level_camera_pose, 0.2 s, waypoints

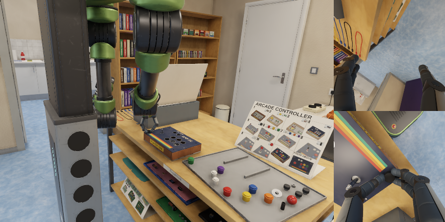R -91 492 1195, -1 100 1, -100 -1 1, 13, tips 0 -17 143, 12 12 145, -12 13 146. L -425 425 1325, -17 83 53, -50 39 -78, 126, tips 0 75 145, 12 -74 147, -12 -74 147. Base. Camera 1366, 1 29 96, 100 -4 0
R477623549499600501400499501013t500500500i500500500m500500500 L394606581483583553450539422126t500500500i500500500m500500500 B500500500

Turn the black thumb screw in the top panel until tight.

R478623549500600500403500522012t500499500i500501500m500501500
